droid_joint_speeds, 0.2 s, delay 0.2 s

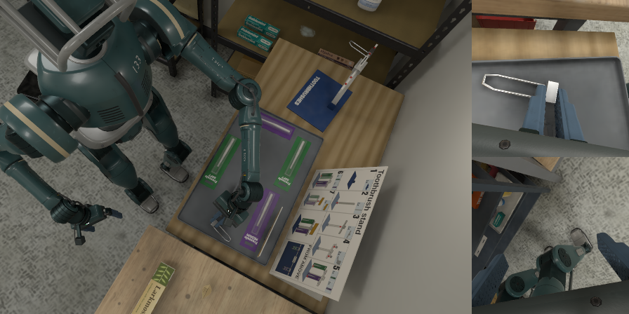R joints -53 18 15 123 -142 59 21, 165 -310 756, 26 19 -94, -45 -84 -30, 110. L joints 68 10 -89 58 -74 61 123, 495 -63 886, -19 -54 -82, -98 12 15, 13. Torso joints 476. Base. Camera 596 -206 2002, -16 31 -94, 78 62 7

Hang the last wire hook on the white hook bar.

[0.00, 0.00, 0.00, 0.00, 0.00, 0.00, 0.00, 0.00, 0.16, 0.12, 0.02, 0.27, 0.02, 0.08, 0.20, 1.00, 0.000, 0.000, 0.000, 0.00]
